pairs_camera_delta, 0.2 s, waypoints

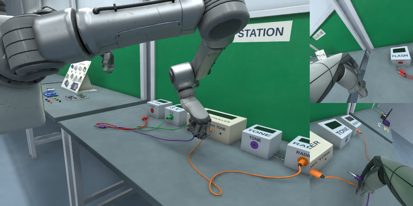R 150 123 781, -9 90 43, 58 40 -71, 0, tips 18 42 121, 19 64 122, 7 48 68, -11 47 60. L -231 -155 1085, 5 97 24, -16 24 -96, 9, tips 17 -33 122, 18 -69 124, 7 -47 80, -11 -43 71. Base. Camera 376, 0 -97 -25

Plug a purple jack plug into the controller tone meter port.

R: position x=+12 y=+2 z=-7 rotation rx=+0.0 ry=-3.3 rz=-1.3 thumb thumb_x=+4 thumb_y=+33 thumb_z=-19 index index_x=+8 index_y=-33 index_z=-24 middle middle_x=+0 middle_y=+0 middle_z=+0 ring ring_x=+0 ring_y=+0 ring_z=+0 | L: position x=+0 y=+0 z=+1 rotation rx=+0.0 ry=-0.1 rz=-0.3 grip=+1 thumb thumb_x=+1 thumb_y=+0 thumb_z=+0 index index_x=+0 index_y=+0 index_z=+0 middle middle_x=+0 middle_y=+0 middle_z=-1 ring ring_x=+0 ring_y=+0 ring_z=+0 | base forward=+0 left=+0 turn_left=+0.0
